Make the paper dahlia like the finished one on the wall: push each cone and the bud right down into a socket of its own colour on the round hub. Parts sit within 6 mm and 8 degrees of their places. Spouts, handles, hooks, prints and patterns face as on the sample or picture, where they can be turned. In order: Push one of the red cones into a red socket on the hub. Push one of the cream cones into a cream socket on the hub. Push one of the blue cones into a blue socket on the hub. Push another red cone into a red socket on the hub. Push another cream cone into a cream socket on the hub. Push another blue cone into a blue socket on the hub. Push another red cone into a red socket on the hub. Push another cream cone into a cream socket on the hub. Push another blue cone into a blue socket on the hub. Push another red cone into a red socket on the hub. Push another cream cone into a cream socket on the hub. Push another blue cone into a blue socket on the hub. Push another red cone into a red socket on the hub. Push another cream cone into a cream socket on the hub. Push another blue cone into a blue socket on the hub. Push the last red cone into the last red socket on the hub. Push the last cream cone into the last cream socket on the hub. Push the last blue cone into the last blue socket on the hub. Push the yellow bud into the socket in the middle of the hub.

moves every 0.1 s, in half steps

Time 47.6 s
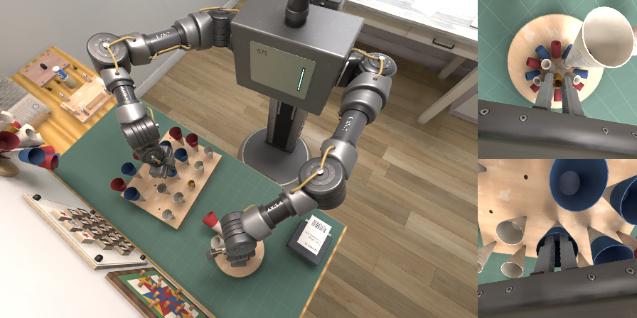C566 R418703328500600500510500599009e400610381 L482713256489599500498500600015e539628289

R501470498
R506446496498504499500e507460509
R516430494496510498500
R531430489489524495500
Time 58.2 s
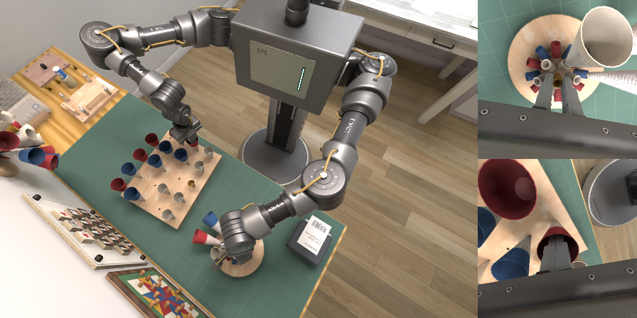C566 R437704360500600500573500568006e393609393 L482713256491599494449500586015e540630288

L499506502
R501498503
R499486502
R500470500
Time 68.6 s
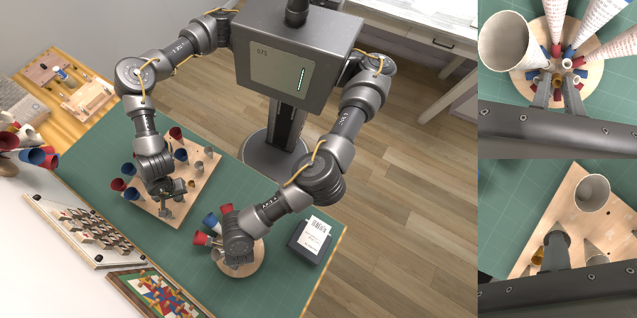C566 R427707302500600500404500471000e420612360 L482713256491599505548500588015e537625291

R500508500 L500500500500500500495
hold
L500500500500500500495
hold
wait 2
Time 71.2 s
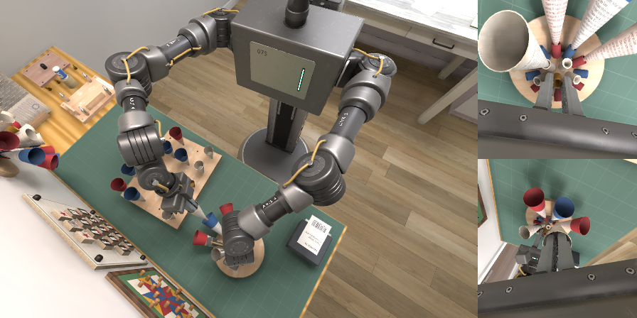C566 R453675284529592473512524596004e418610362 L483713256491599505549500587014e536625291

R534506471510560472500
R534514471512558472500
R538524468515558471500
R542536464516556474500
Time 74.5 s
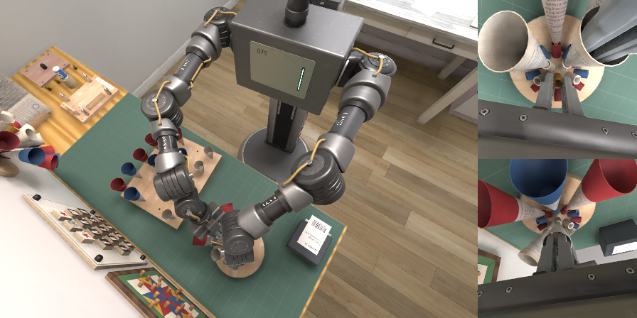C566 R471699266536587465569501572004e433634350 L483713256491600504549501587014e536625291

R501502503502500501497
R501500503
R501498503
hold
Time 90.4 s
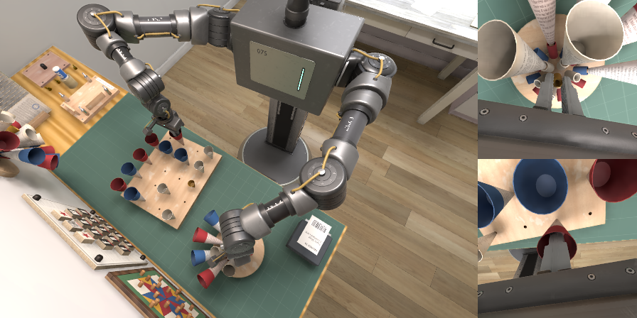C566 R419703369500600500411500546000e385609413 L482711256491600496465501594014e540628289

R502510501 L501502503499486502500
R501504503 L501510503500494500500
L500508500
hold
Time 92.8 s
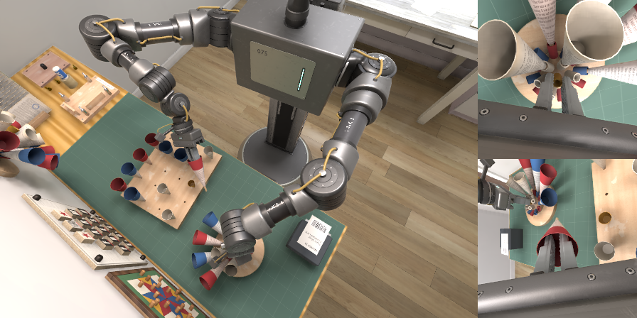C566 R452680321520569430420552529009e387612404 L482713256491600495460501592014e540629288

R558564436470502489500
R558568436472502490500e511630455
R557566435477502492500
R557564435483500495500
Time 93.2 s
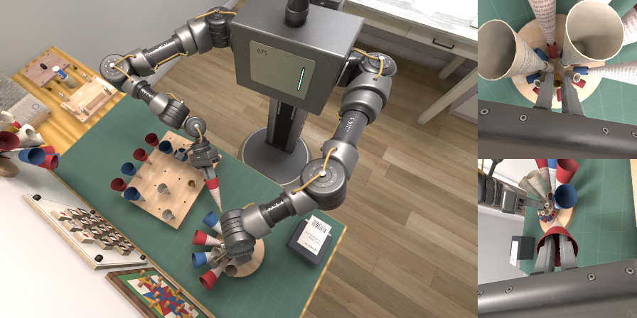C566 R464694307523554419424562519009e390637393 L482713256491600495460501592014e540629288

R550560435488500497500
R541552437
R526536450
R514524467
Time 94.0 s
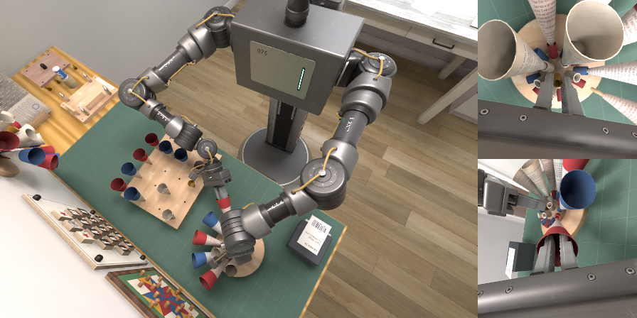C566 R472704293524550417424563517009e399652382 L482713256491600495460501592014e540629288

R503506499500502500500
R504510495501502498500
R504510491501502498500
R506508487
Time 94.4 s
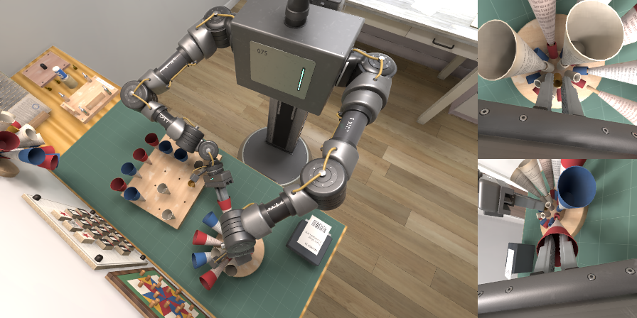C566 R473705292523550417425564518009e400654381 L482713256491600495460501592014e540629288

R505510485
R503510484
R505510485
R505510483
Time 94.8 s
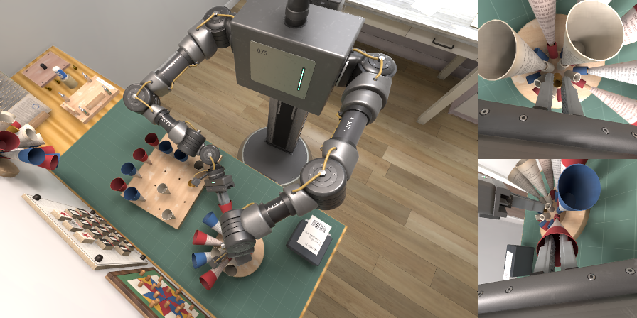C566 R474707288523550417425564518009e402655379 L482713256491600495460501592014e540629288

R505510483
R505508485
R504506486
R504506486
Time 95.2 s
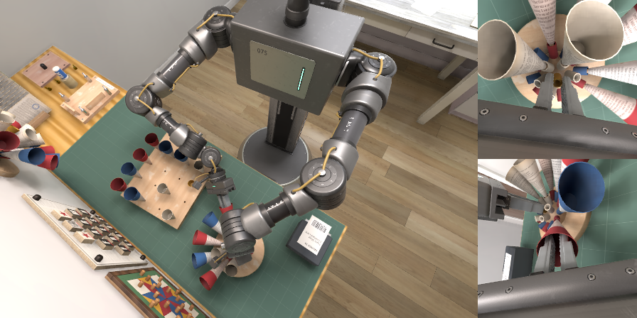C566 R474708287523550417425564518009e404656377 L482713256491600495460501592014e540629288

R504508482
R505510478
R507512475
R508514473e517502481
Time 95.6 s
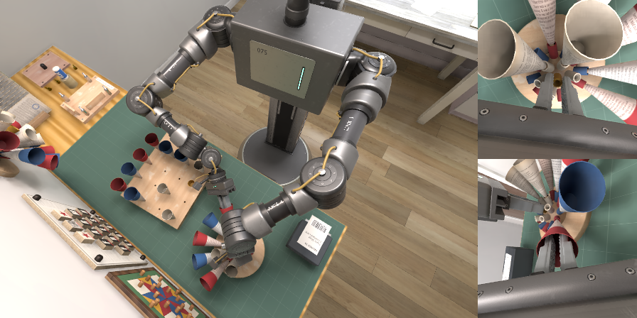C566 R475708286523550417425564518009e404656377 L483713256491599494460502592014e540629288

R506514470
R506514470
R506516472
hold
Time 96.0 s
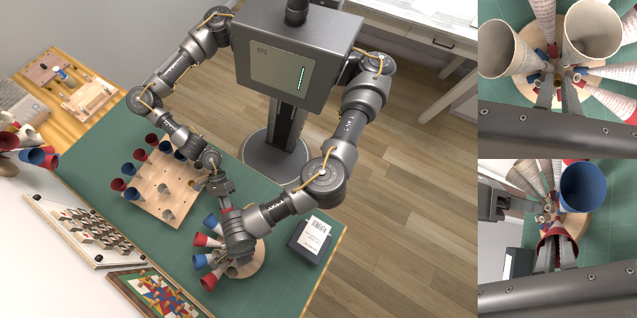C566 R475709285523550417425564518009e405656376 L483713255491599494460502592014e540629288

R503512484
R501508492
R500504500
R497502507500500500497
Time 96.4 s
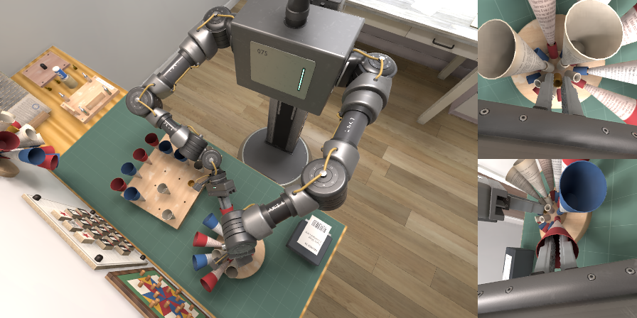C566 R475709285523550417425564518009e404656376 L483713255491599494460502592014e540629288

R498500510
R496498509 L496502509
R496496505502500501497
hold
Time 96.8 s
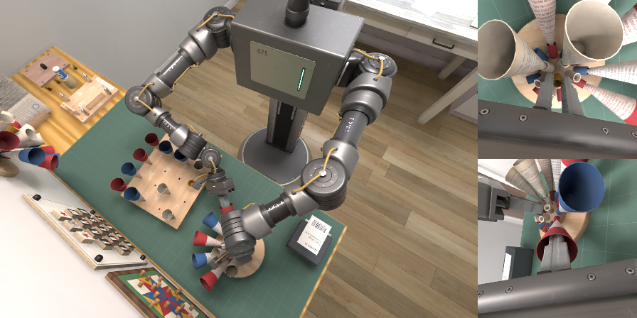C566 R474708286523551417425564518000e404656377 L483713256491599495460501592014e540629288

R500500500500500500500
hold
R502500501 L498500504
hold
R499500502
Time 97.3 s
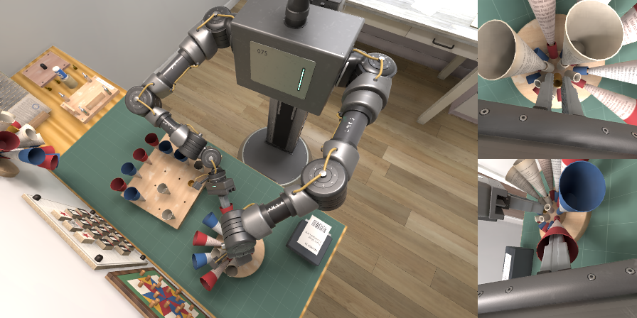C566 R475708286523551417425564518000e404656377 L483713256491600495460501592014e540629288

hold
hold
R497492512 L499500502500500500510
R492484527 L500498500500500500507
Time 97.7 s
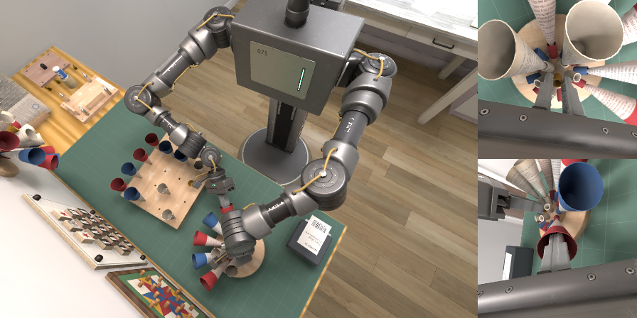C566 R474707288523551417425564518000e403655378 L483713256491600495460501592020e540629288

R485470550
R476458566502500501500
R462450566512496507500e460420533
R449448556520494513500e468382519 L502496501
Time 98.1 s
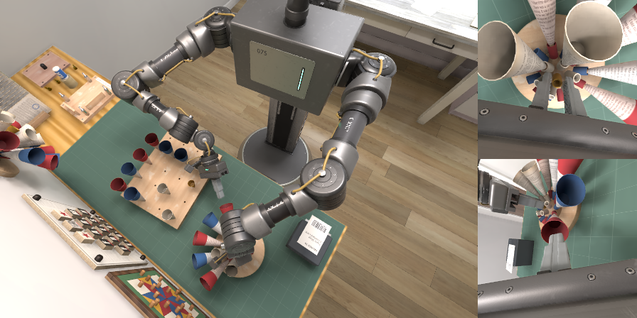C566 R467698301523556420423560520000e395646385 L483713256491600495460501592020e540629288

R441456540529492519500 L504486500
R439468526532490521500 L504478500500502500500
R435470515534490521500 L503480499500514500500
R430474511535490520500 L503490499500528500500
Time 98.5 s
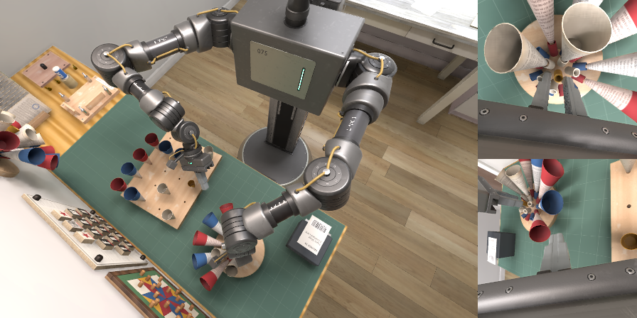C566 R454691306518575436413543526000e393623387 L483709256491599496467501594021e541627288

R431478509535490520500 L500496500500544500500
R430482506535490520500 L499498502502556501500
R430484506536488518500 L499498502502564501500e493482506
R430488505534486517500 L502500501500566500500
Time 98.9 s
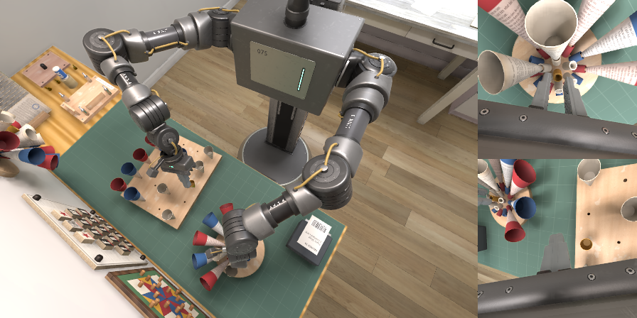C566 R438687308512591460406524526000e396610386 L483709256490599500510501599021e541624288

R429490504534486517500e534454471 L501500503500564500500
R430494506535488515500 L499500502502556501500
R429498508536486513500 L499500502500542500500
R429504508534486513500 L500500500500526500500
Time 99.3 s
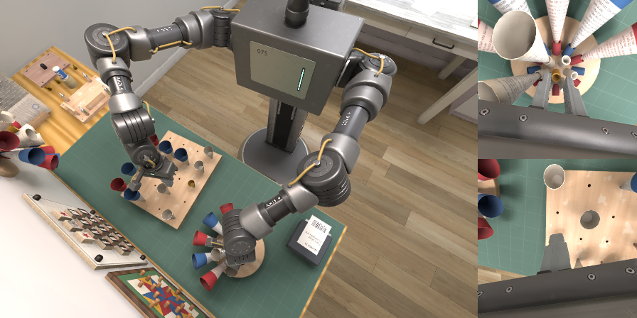C566 R423686309505599485402508520000e404602379 L483709256491599504546500589021e539622290

R425512511530488511500
R426522514523490508500 L500500500500502500500
R450528511513494506500
R475526507
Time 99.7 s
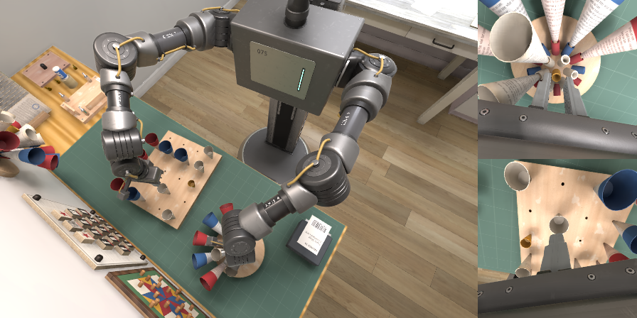C566 R410691312501600500401500515000e410603372 L483709256491599505548500588021e538622290

R492514503
hold
hold
hold
R502504501 L500504500
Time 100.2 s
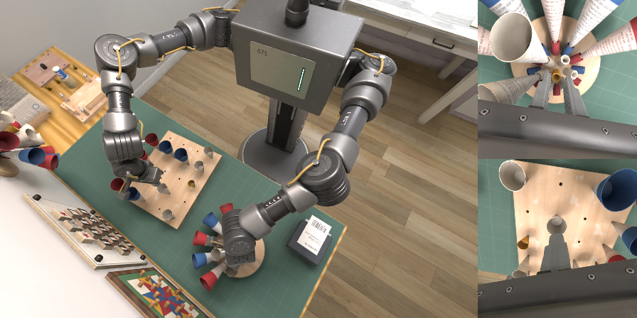C566 R409692312500600500401500515000e410604371 L483709256491599505548500588021e538622290

R503510499 L499506497500502500500
R503522499 L499512497
R501532498 L498516499
R500540500 L499516502
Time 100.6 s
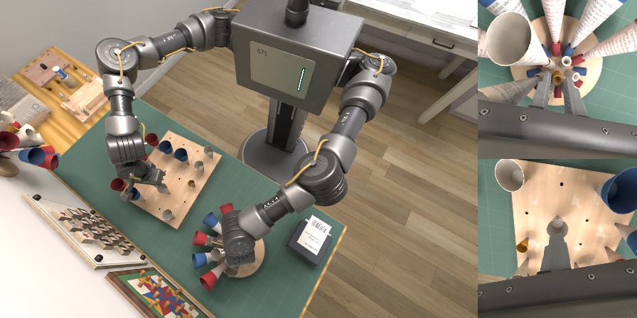C566 R410697312500600500401500515000e409607371 L483711256491599505549500587021e537624291

R499542502502502501500 L500512500500500500494
R499540502 L500506500
R502538501500500500500 L500502500
R502530501 L502500501500500500495
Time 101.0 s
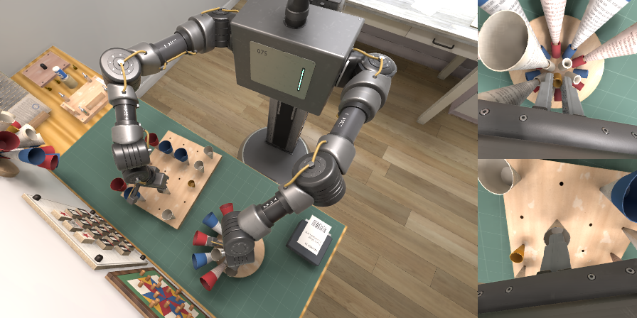C566 R410706312500600501401500515000e409613369 L483713256491599505549500587015e537625291

R500520500500500500510
R500510500500500500508 L500500500500500500495
hold
hold
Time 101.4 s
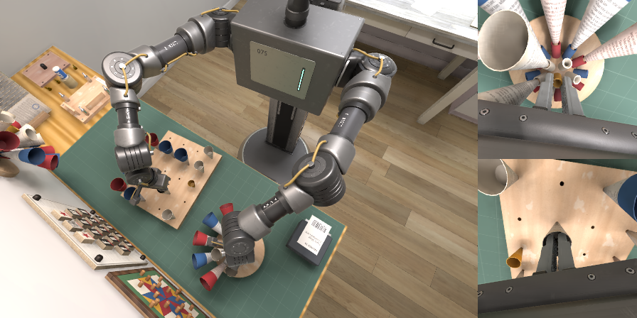C566 R410708312500600501401500515004e409615369 L483713256491599505549500587014e537625291

hold
hold
R500498500
R500488500
R501470498
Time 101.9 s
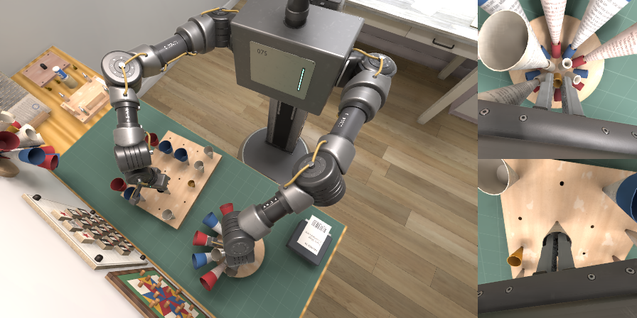C566 R410707312500600501401500515004e409614369 L483713256491599505549500587014e537625291

R506444496498504499500
R517424492499512497500
R532420481496530494500
R547428472493548491500e510468502
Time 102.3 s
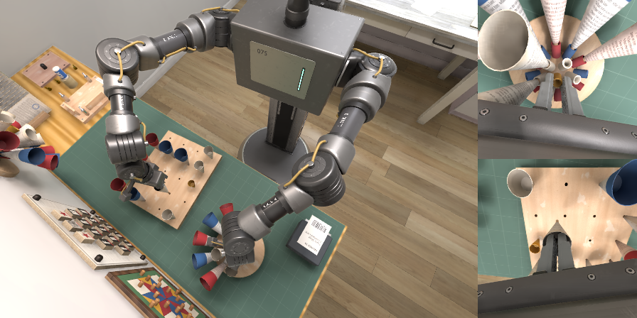C566 R415691309503600498405503531004e410606370 L483713256491599505549500587014e537625291

R551444472495558487500e508480501
R549458473496562485500e504490500
R547468472496562485500e504490500
R549470469496564483500e505492498
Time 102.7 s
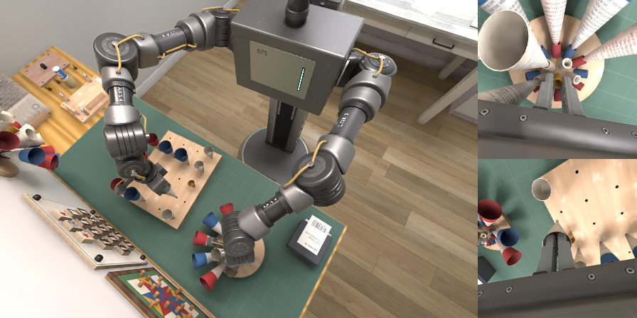C566 R425682303511599490430514570004e412603370 L483713256491599505548500587014e537625291

R551474468497562481500
R553476469500562480500
R551480468501562478500
R551482463501562478500
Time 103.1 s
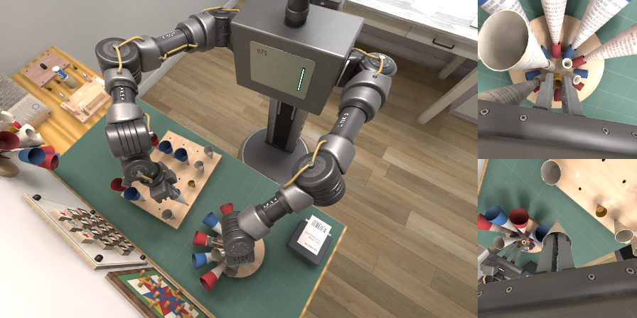C566 R437677295520597483473522594004e413605368 L483713256491599505548500587014e537625291

R552488466503560477500
R553490464504560476500
R554494462507560475500
R553498460508560473500
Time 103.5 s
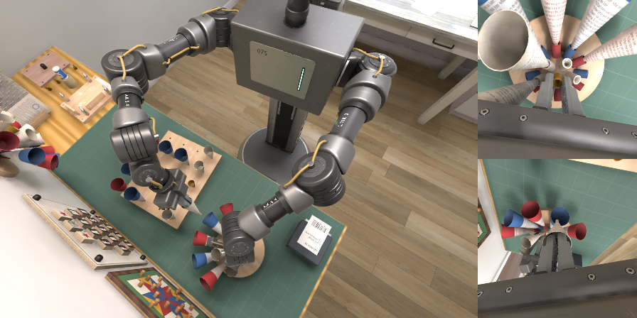C566 R448675287528593476521519596004e415610364 L483713256491599505548500587014e537625291

R553504460508558473500
R553510460508556471500
R556524457510554472500
R560540452509550474500
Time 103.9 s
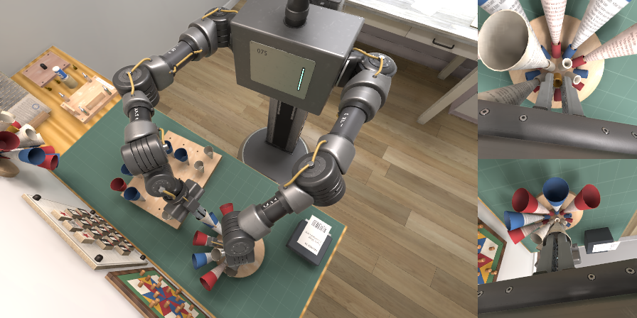C566 R460679278535588469561503579004e419618359 L483713256491599505548500588014e537625291

R556558452506534481500
R543566462504518491500
R526554474502508496500
R515532485
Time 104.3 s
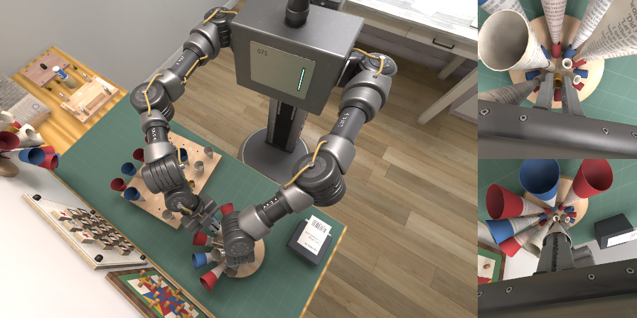C566 R469691270537587467571496571004e427629353 L483713256491599505548500588014e537625291

R505516493
R501504498
hold
hold
R500502500497500501500
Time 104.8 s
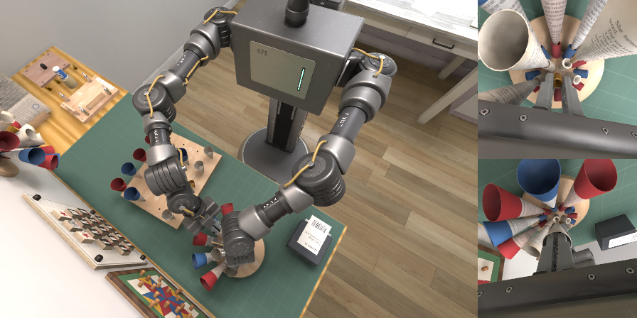C566 R469692270537587467571497571004e428630352 L483713256491599505548500588014e537625291

R501504498497498503500
R503506497497498501500
R506510496497500501500
R506514496
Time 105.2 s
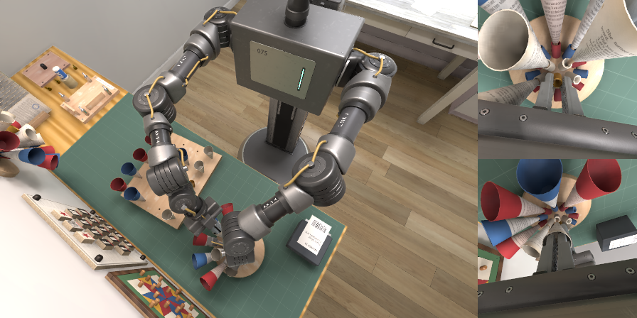C566 R470694269536586465570499571004e428631352 L483713256491599505548500588014e537625291

R506516496
R507518494
R508518492
R508516492
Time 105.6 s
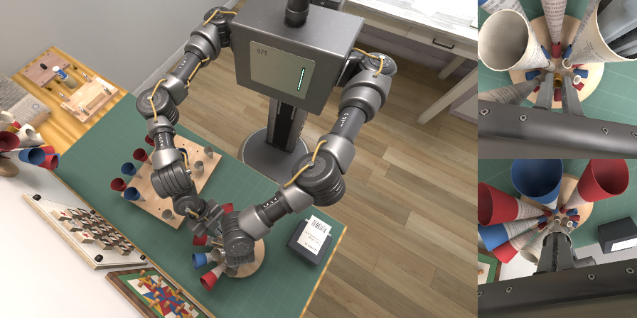C566 R471697268536586465570500571004e430633351 L483713256491599505548500588014e537625291

R507514494
R506512496
R504512495
R504512495
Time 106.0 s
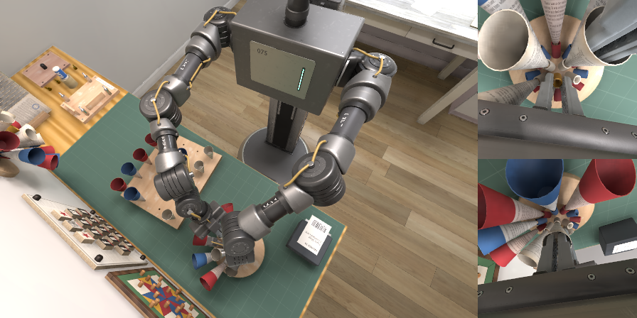C566 R472699267536586465570500571004e432634351 L483713256491599505548500588014e537625291

R507516494
R508520492
R509522493
R509524493
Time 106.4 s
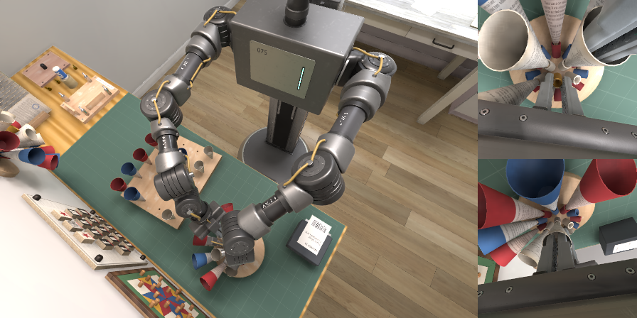C566 R472699267536586464570500571004e432635350 L483713256491600504548500588014e536626291

R509522493
R506518496
R504512500e498494499
R502506501e498496499
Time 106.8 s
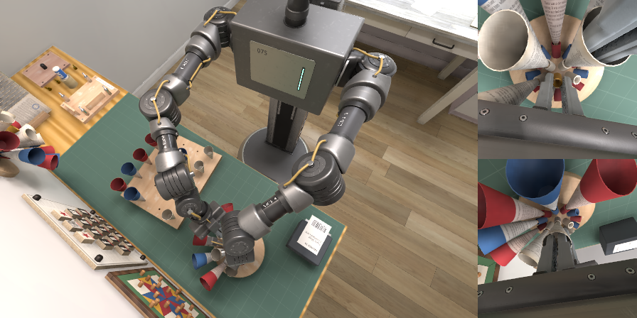C566 R472699267536586464570500571004e431634351 L483713256491600504548500588014e537626291

R501500503502498501497e500498500
R498498504e499494502
Re500496500
hold
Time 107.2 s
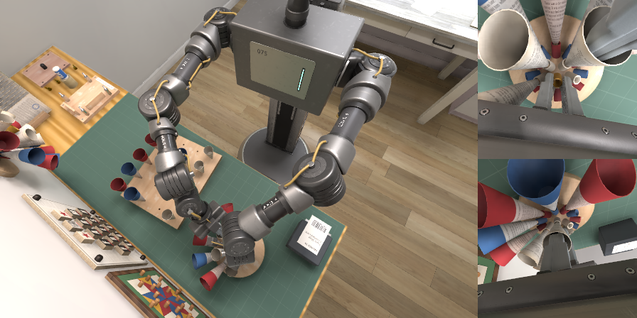C566 R472699267536586465570500572000e431633351 L483713256491599505548500588014e537625291

R500498500
hold
hold
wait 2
R495486507
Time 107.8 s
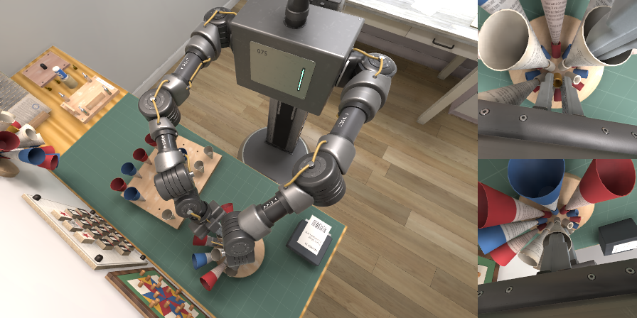C566 R472699267536586465570500572000e431633351 L483713256491599505548500588014e537625291

R488472512
R473454523499498502500
R460442537498494504500
R440444552498482510500
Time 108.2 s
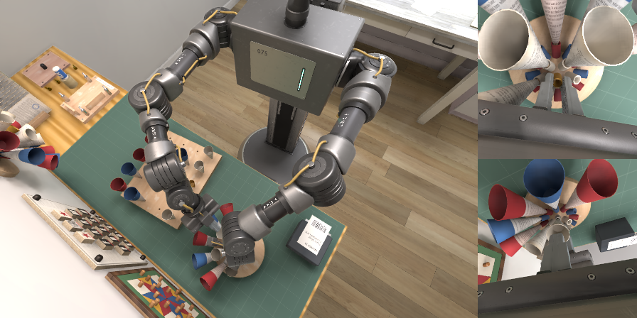C566 R466690272536587465568501573000e424628355 L483713256491599505548500588014e537625291

R426458564495468517500
R422472569493454525500
R426484570494446530500
R432490571495442531500
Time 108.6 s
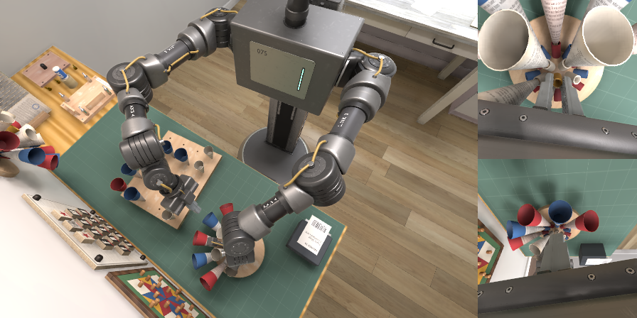C566 R450683286530591471541515590000e412619365 L483713256491599505548500588014e537625291

R433494573496440529500e462456547
R438496573497442527500
R439498576498442525500
R440500578500438526500e475452548
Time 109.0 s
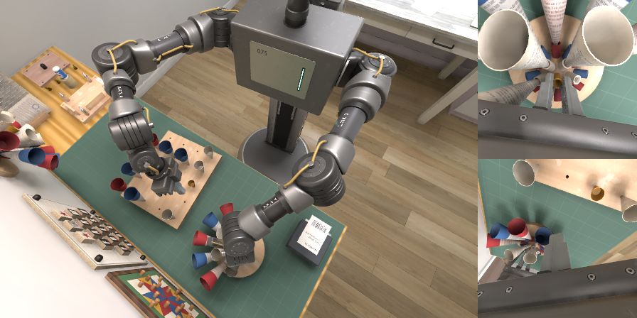C566 R436682303521595479494522597000e404611376 L483713256491599505548500588014e537625291

R443502580500438524500e477452549
R447502582504438521500e477466547
R448506584505438519500e477476547
R452506584505438519500e479474548
